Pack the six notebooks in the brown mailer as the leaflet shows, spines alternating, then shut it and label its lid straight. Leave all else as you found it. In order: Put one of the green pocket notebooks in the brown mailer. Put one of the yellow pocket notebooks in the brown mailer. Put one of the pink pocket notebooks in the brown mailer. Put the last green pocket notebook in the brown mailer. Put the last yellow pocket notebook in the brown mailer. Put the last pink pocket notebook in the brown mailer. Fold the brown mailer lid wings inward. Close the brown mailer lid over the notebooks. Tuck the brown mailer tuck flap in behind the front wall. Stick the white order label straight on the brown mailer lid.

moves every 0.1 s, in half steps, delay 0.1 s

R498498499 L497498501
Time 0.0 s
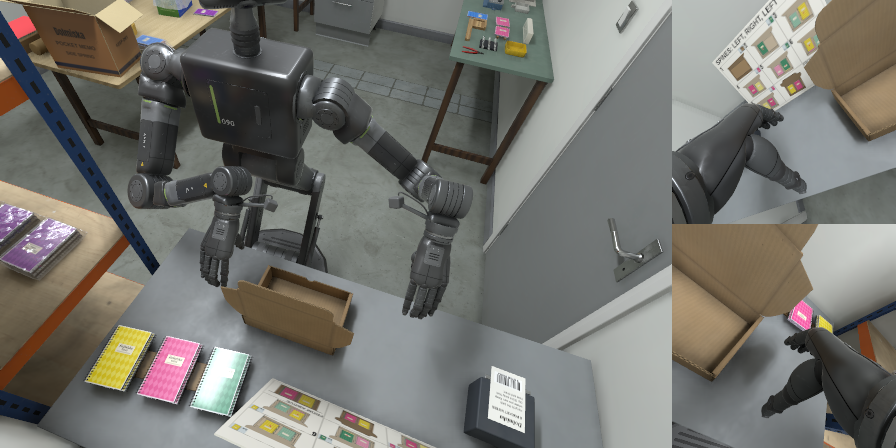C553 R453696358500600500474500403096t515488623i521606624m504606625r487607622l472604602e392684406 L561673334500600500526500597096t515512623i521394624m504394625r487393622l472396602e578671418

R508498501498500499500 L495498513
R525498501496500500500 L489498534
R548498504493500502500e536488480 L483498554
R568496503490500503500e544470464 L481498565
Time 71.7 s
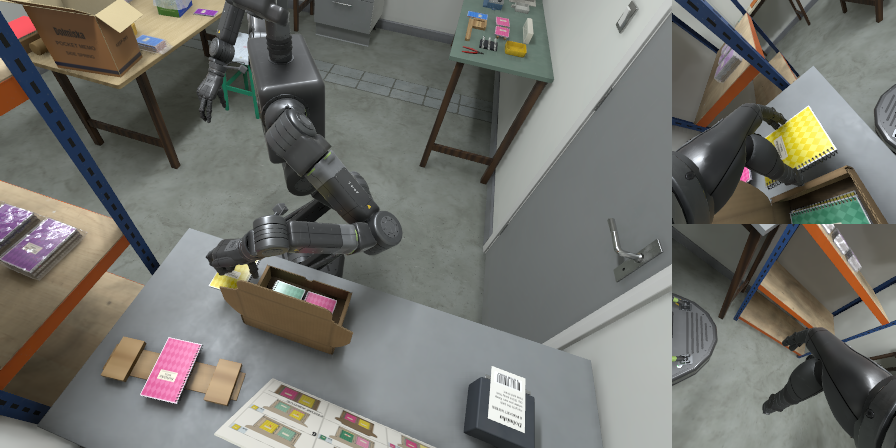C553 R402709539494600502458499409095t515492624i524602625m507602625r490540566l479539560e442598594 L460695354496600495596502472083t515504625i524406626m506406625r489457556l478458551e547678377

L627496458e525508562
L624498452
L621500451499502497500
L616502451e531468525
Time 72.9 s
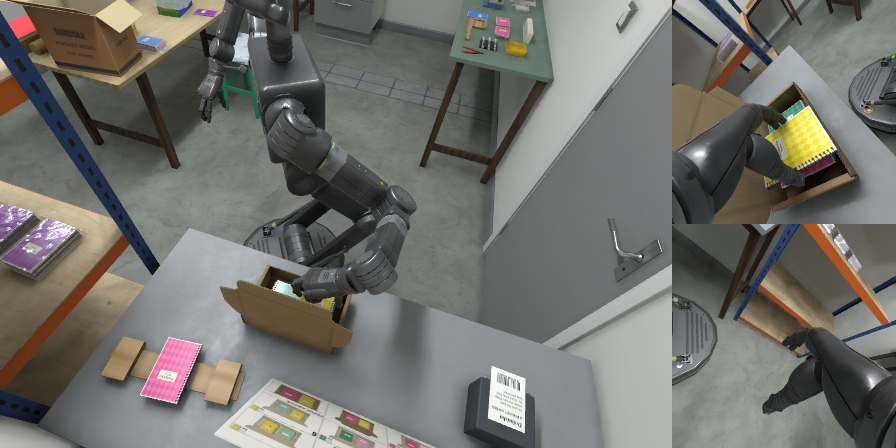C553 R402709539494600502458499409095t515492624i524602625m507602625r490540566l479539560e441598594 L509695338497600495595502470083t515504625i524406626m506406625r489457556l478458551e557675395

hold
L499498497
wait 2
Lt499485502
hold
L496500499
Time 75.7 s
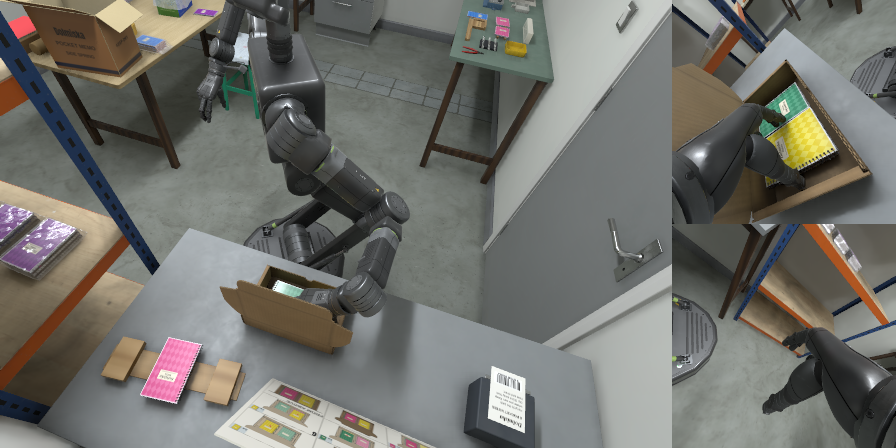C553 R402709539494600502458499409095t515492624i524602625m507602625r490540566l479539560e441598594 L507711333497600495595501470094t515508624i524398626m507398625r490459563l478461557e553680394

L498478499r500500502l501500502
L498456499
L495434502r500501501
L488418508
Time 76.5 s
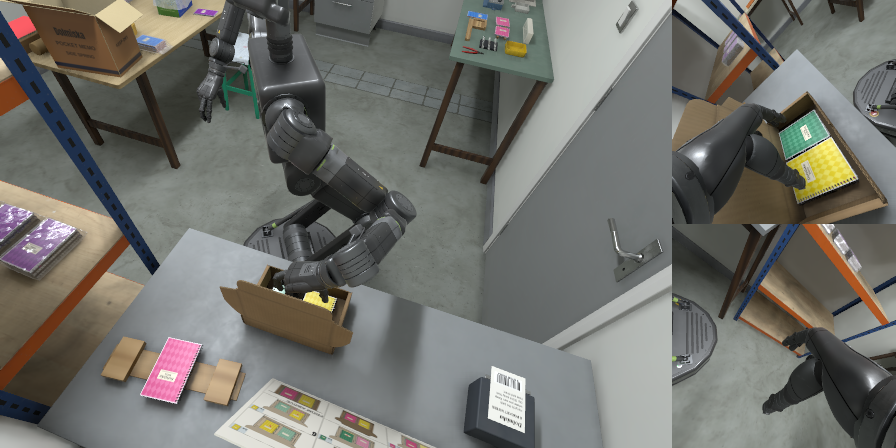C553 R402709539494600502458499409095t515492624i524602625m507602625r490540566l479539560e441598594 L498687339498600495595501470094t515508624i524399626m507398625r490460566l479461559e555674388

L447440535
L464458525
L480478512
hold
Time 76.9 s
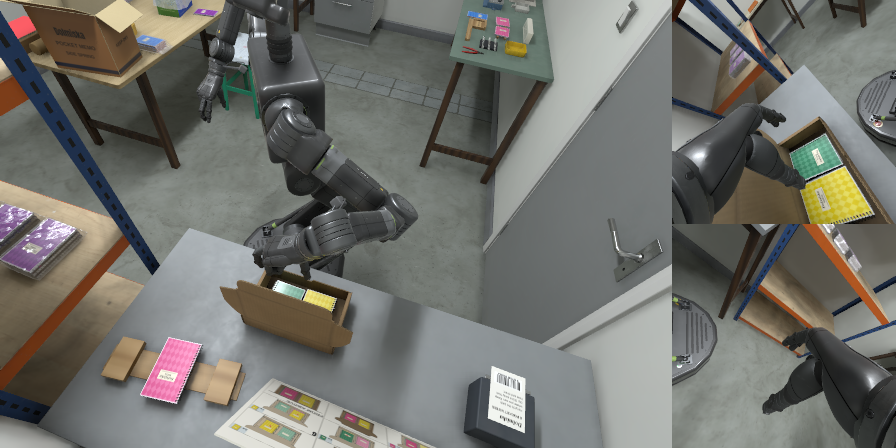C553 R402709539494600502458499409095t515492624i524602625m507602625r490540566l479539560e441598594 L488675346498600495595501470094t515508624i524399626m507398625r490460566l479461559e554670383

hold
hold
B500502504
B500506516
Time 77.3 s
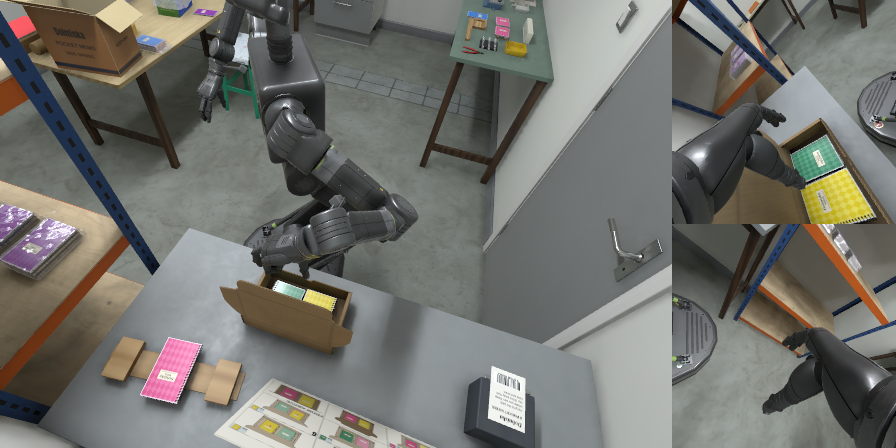C553 R402709539494600502458499409095t515492624i524602625m507602625r490540566l479539560e441598594 L488675346497600495595501470094t515508624i524399626m507398625r490460566l479461559e554670382

B499512533
B498517548
B498521559
B497523565
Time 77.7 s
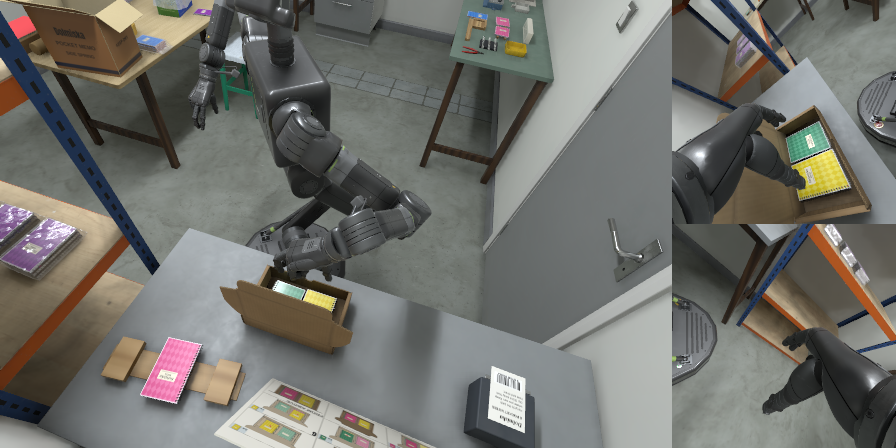C553 R397709525494600501469499405095t515492624i524602625m507602625r490540566l479539560e432598586 L504675342498600495598501480094t515508624i524399626m507398625r490460566l479461559e564670385

B497524566
B498522561
L497498501 B498518552
B498513538
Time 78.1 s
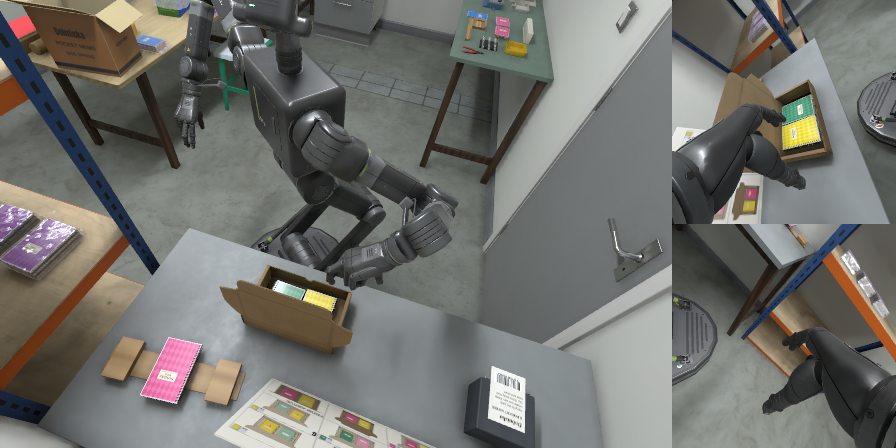C553 R393709498494600500487500401095t515492624i524602625m507602625r490540566l479539560e415598565 L533675340499600495600501500094t515508624i524399626m507398625r490460566l479461559e583670394

B499508522
hold
hold
hold
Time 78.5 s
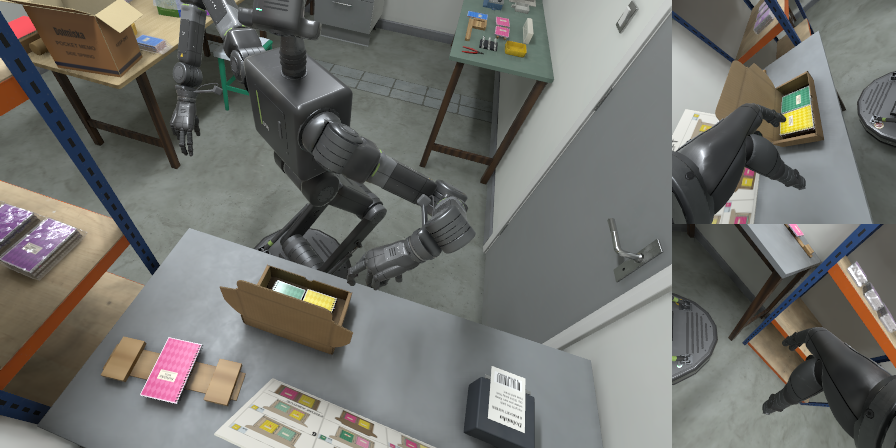C553 R392709491494600500493500400095t515492624i524602625m507602625r490540566l479539560e409598556 L541675340499600495600501505094t515508624i524399626m507398625r490460566l479461559e590670398

hold
hold
hold
R499504497 L499504497e496510499
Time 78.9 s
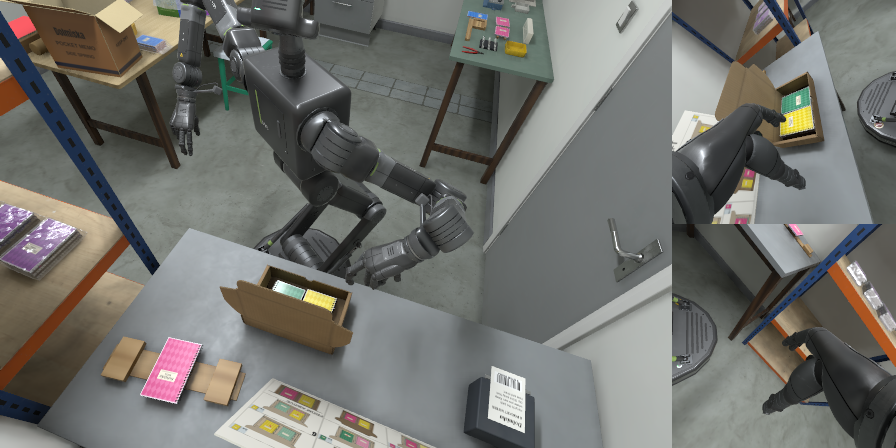C553 R392709491494600500493499400095t515492624i524602625m507602625r490540566l479539560e409598557 L540675341499600495600501505094t515508624i524399626m507398625r490460566l479461559e590670398

R498518499e499514497 L496516499e488534493
R498534499501500498500e498528495 L496532499e481558488
R496546499e498542495 L496544499501500498500e478568489
R496550499e497548497 L498550499e479568494
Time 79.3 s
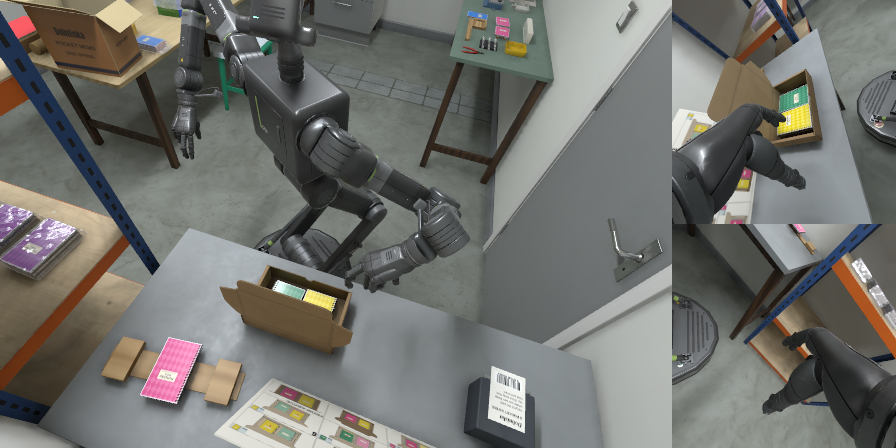C553 R392715491495600500493500400095t515492624i524602625m507602625r490540566l479539560e408602556 L540680340499600495600501505094t515508624i524399626m507398625r490460566l479461559e588676397

R498548499e499544497 L498548499e480564496
R500538500e506534496 L500538500e483558493
R498520499e511518494 L500520500e487542490
R498504499499500502500e510502497 L500504500499500502500
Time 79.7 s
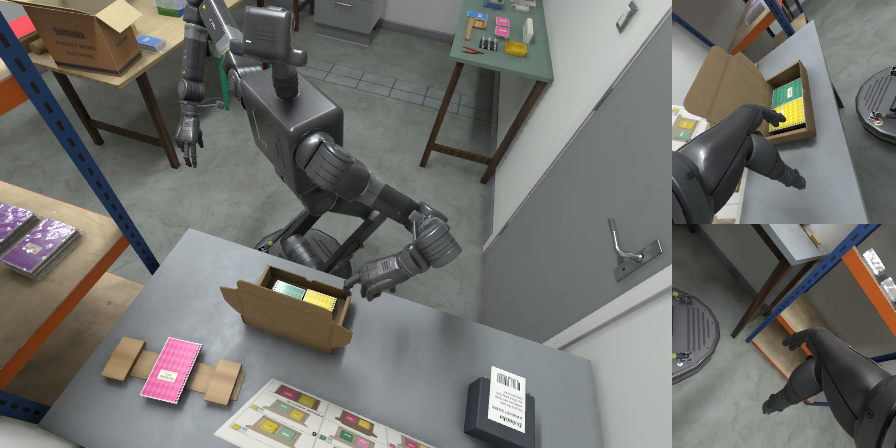C553 R392724491495600500493500400095t515492624i524602625m507602625r490540566l479539560e408611555 L540690341500600495600500505094t515508624i524399626m507398625r490460566l479461559e584690395

Re504498501
L498500499
hold
hold
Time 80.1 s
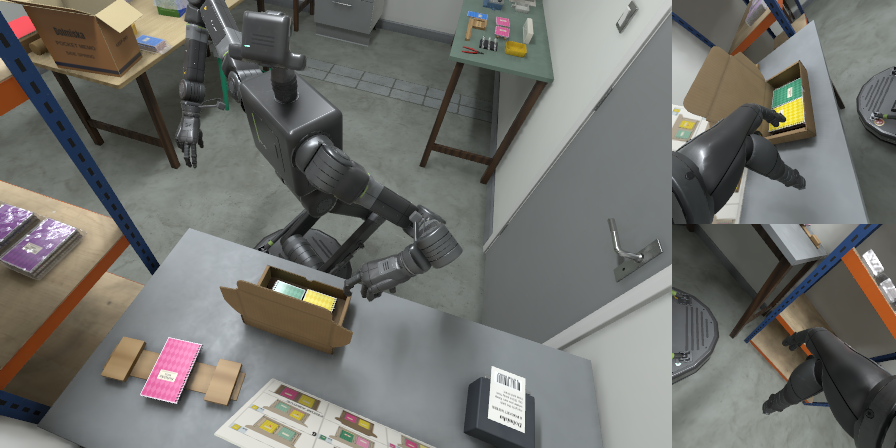C553 R392724491494600500493499400095t515492624i524602625m507602625r490540566l479539560e409611555 L540690341499600494600502505094t515508624i524399626m507398625r490460566l479461559e583692394

L479494505501502498500e509486504
L454488512t500501500i499499500e516472504
L424480524500504500500e513472490
L399474531500506500500m500499500
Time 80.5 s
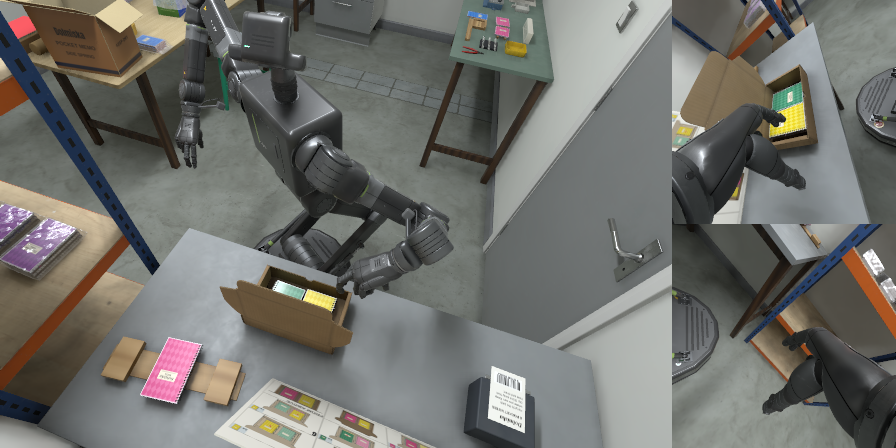C553 R392724491494600500493499400095t515492624i524602625m507602625r490540566l479539560e409611555 L534688342500600495600501504095t515508624i524399626m507398625r490460566l479461559e584689394

L384474532500508500500
L375476528499508502500
R499498497 L370478524501508503500e479470397
L370482519502506501500t500501500i500498499m500499500e463462378
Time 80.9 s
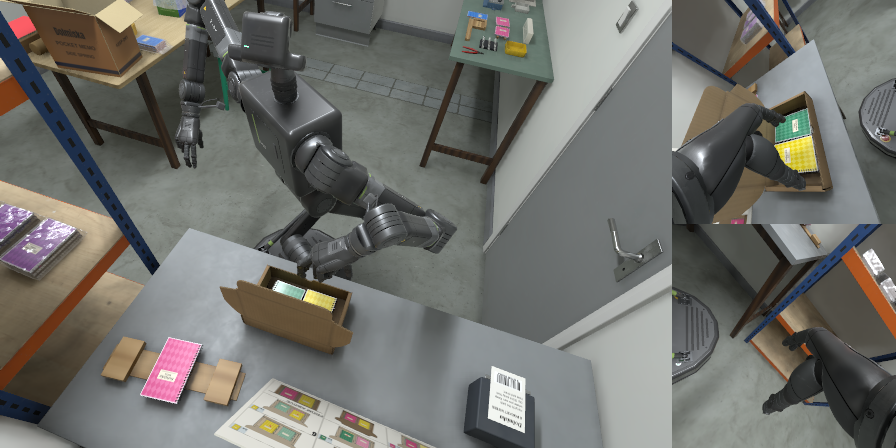C553 R392724491494600500493499400095t515492624i524602625m507602625r490540566l479539560e409611554 L510683349500600494600500498095t515509624i523399626m507398625r490460566l479461559e585683382

L368486512499506502500e456440377
L366490507499506502500
L364494502501508503500i501496499
L364496496501506503500t500501500m500499500
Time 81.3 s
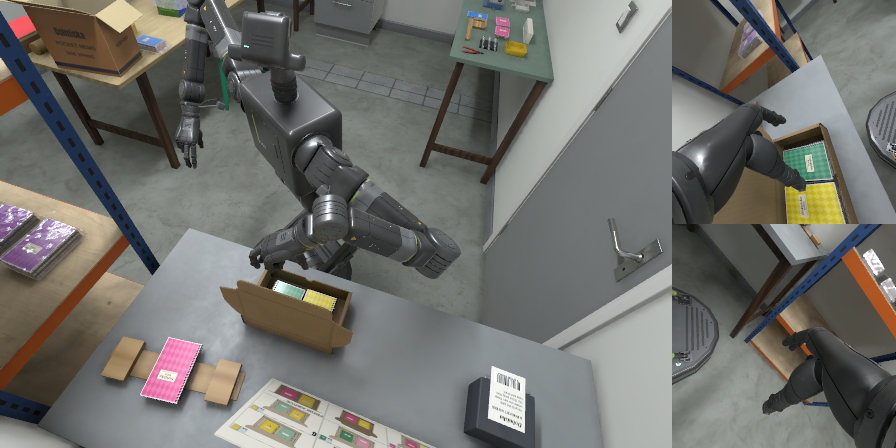C553 R392724491494600500493499400095t515492624i524602625m507602625r490540566l479539560e409611554 L482681351500600495600500493096t515509624i523401626m507397625r490460566l479461559e576670356

L368502486499506502500
L368508480499506502500i500498499
L370514470499506502500
L371518462499506502500i500498500m500499500e393424451
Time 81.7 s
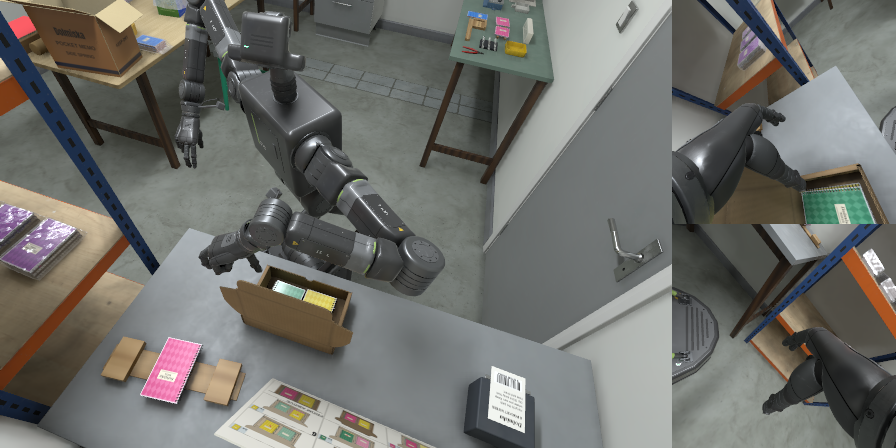C553 R392724491494600500493499400095t515492624i524602625m507602625r490540566l479539560e409611555 L455682348500600496599500488096t515510624i524398626m507396625r490460566l479461559e556651335

L375522452499504502500e394424464
L378526443497504503500t500501500m500499500e392436474
L388532434497504503500e396448485
L395538422499504502500i500499500e392458491
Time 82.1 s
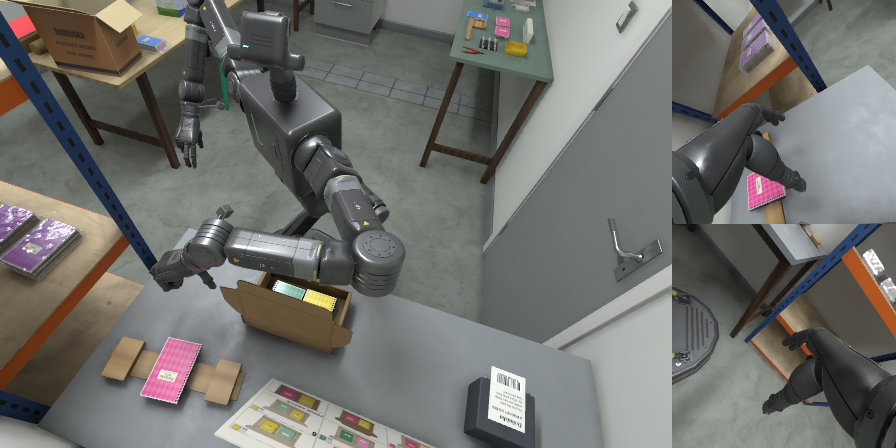C553 R392724491494600500493499400095t515492624i524602625m507602625r490540566l479539560e409611555 L429687339499600496599500484096t515511623i524396625m507395626r490460566l479461559e533636326

L408538407499504502500t500501500i500499500m500499500e400470497
L425540397e412486500
L458538384497502503500e438502499
L494532379e470522495
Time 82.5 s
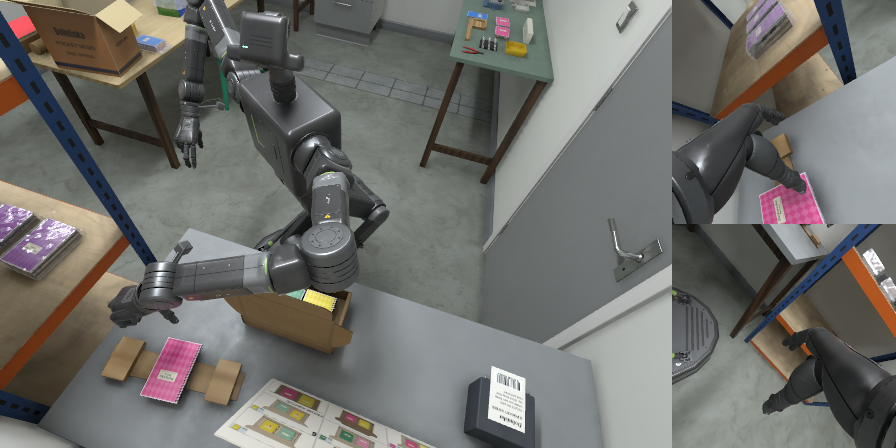C553 R392724491494600500493499400095t515492624i524602625m507602625r490540566l479539560e409611555 L412696320499600496598500482096t515512623i524395624m507394626r490460566l479461559e512630325

L542514394e516522493
L575498420499500502500e553510497
L577486451e556498501
L560486474e547502501
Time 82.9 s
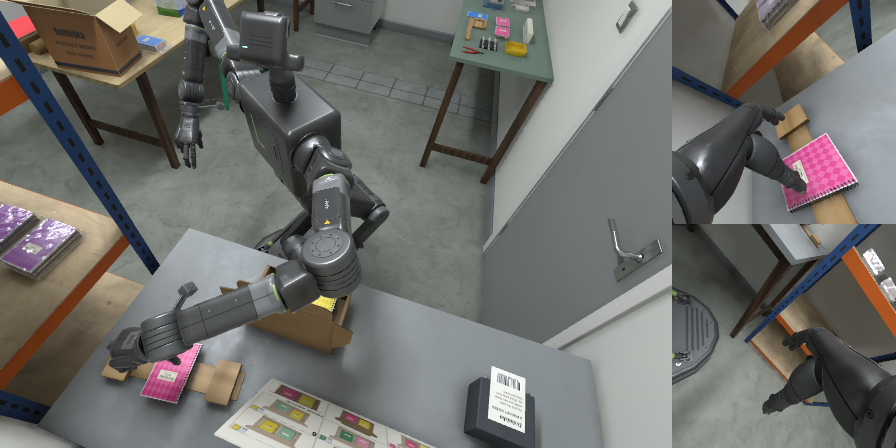C553 R392724491494600500493499400095t515492624i524602625m507602625r490540566l479539560e409611555 L421698300498600495598501481096t515512623i524395624m507394626r490460566l479461559e513633324

L532492491
hold
hold
hold
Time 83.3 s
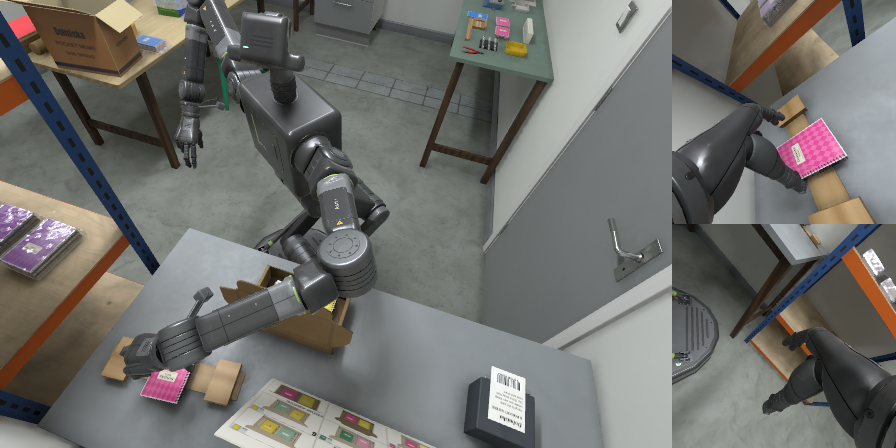C553 R392724491494600500493499400095t515492624i524602625m507602625r490540566l479539560e409611555 L427697298498600495598501481096t515512623i524395624m507394626r490460566l479461559e520633324

hold
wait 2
L501496503
hold
hold
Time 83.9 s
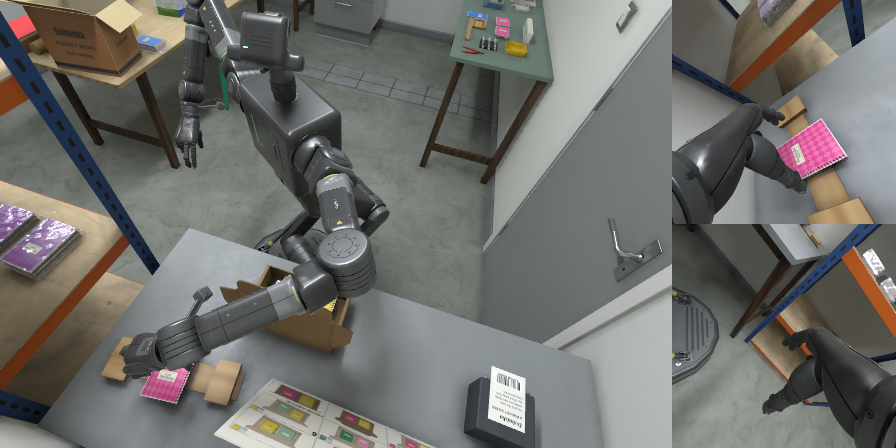C553 R392724491494600500493499400095t515492624i524602625m507602625r490540566l479539560e409611555 L427697299498600495598501481096t515512623i524395624m507394626r490460566l479461559e520633324

hold
L503516499
L504536500
L506554500
L506560500
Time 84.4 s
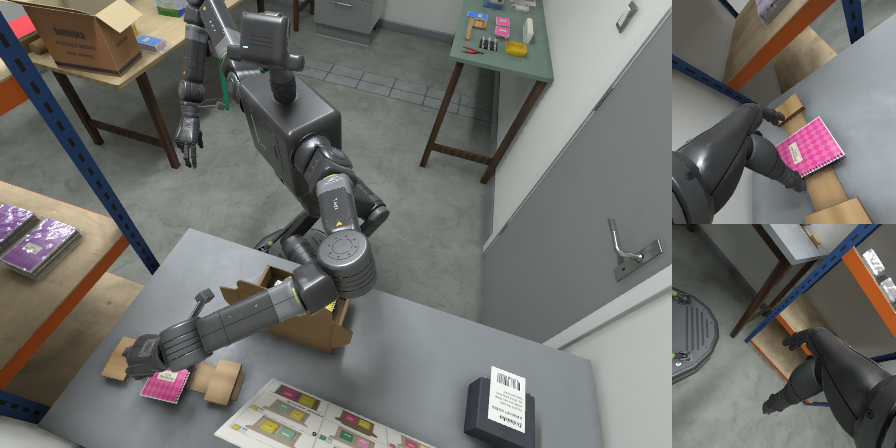C553 R392724491494600500493499400095t515492624i524602625m507602625r490540566l479539560e409611555 L428700299498600495598501481096t515512623i524395624m507394626r490460566l479461559e520634324

L504552500e494512498
L501534498e491498501
L500516500
hold
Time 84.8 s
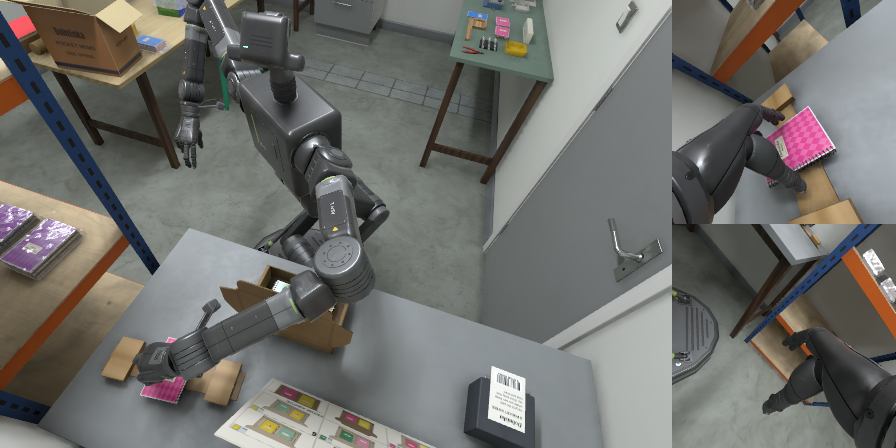C553 R392724491494600500493499400095t515492624i524602625m507602625r490540566l479539560e409611555 L429711298498600495598501481096t515512623i524395624m507394626r490460566l479461559e519637323

hold
Lt500496501i500503501m500502500
Lt500490501i500508501m500508500
Lt500493501i500511501m500511500
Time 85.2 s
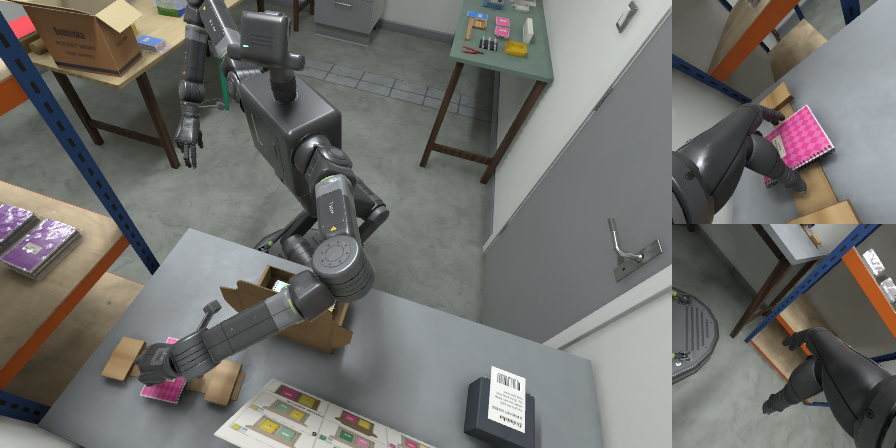C553 R392724491494600500493499400095t515492624i524602625m507602625r490540566l479539560e409611555 L429712298498600495598501481096t515512623i524395625m507395626r490460566l479461559e518637323

Lt500495501i500504500m500504500
Lt500499501i500498500m500504500
L500498500t500496502i500501500m500501500r500500499
Lt500491502i499506501m500506500r500500497l500499498
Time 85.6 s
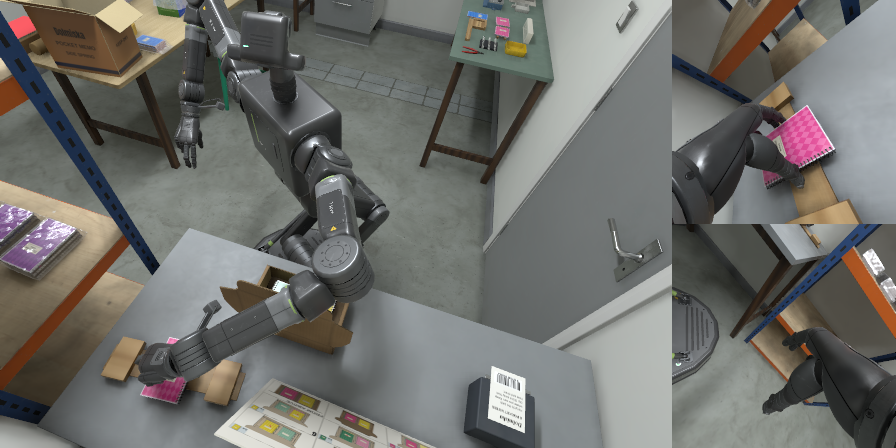C553 R392724491494600500493499400095t515492624i524602625m507602625r490540566l479539560e409611555 L429712298498600495598501481088t515505625i524402626m507402626r490460566l479461559e519637323

Lt500485502i499510501m500509500l501500497
Li500508501r500500497l501500497
Lt500485502i500508501m500509500r500500497l501500497
hold
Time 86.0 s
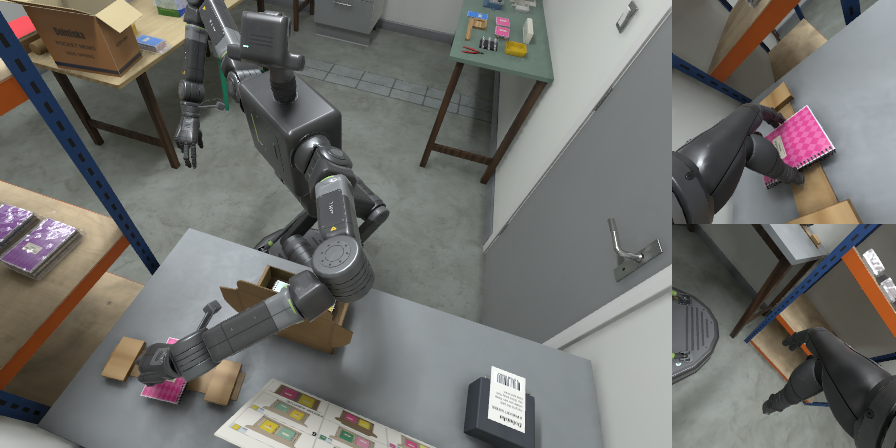C553 R392724491494600500493499400095t515492624i524602625m507602625r490540566l479539560e409611555 L429712298498600495598501481084t515503625i523404626m507404626r490460563l479461557e518637323

Lr500500497l500500498
Lr500499497l500500498
L500496500
L500486500r500499497l500499498
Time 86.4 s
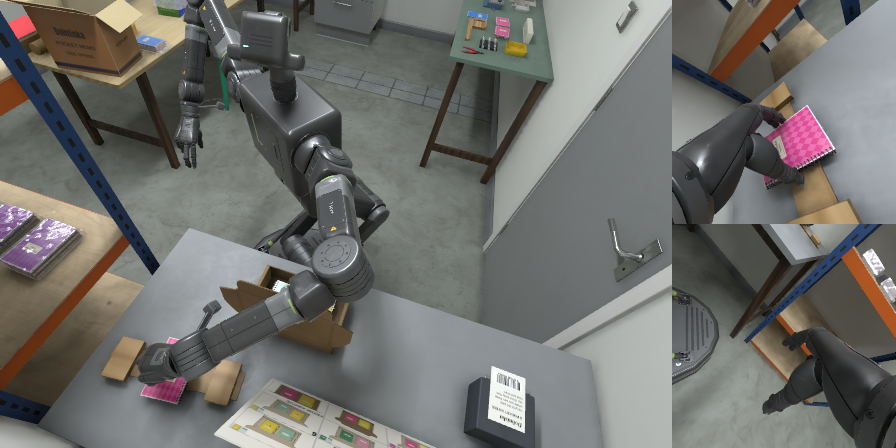C553 R392724491494600500493499400095t515492624i524602625m507602625r490540566l479539560e409611555 L429712298498600495598501481084t515503625i524405626m507404626r490459559l479461553e518637323

L499474502
L500454511
L499438523r500499499l500499499
L496434559
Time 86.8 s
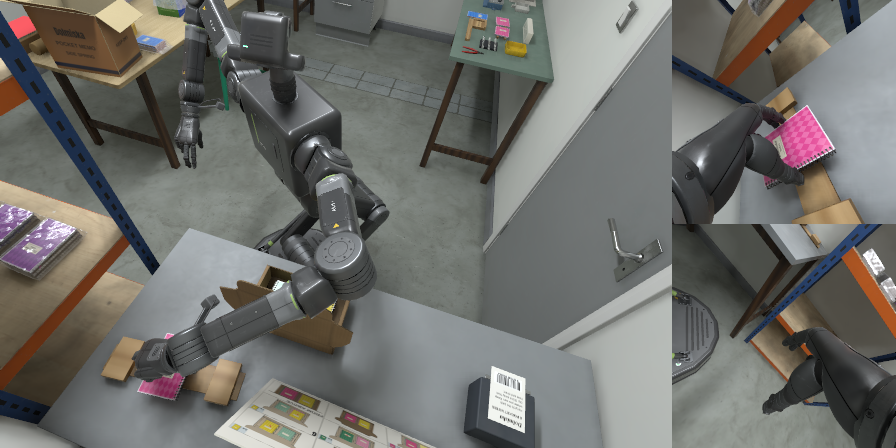C553 R392724491494600500493499400095t515492624i524602625m507602625r490540566l479539560e409611555 L428705300498600495598501481084t515503625i524405626m507404626r490459557l479460552e520635324

L495444593500502500500
L498454613500504500500r500499499l500499500
L504460620500506500500
L514466622500506500500
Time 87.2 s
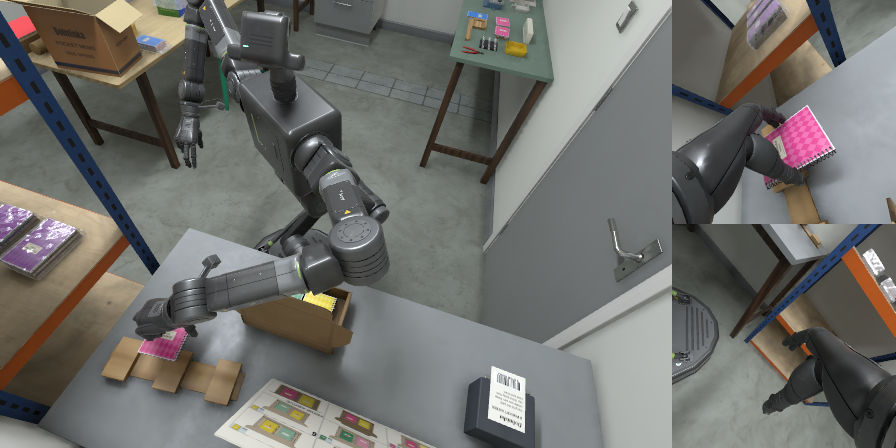C553 R392724491494600500493499400095t515492624i524602625m507602625r490540566l479539560e409611555 L428694319498600495598501479084t515503625i524405626m507404626r490458556l478459551e525627327

L524470617500504500500
L539476612500506500500e533464524
L555482606503506499500
L579490587503506499500
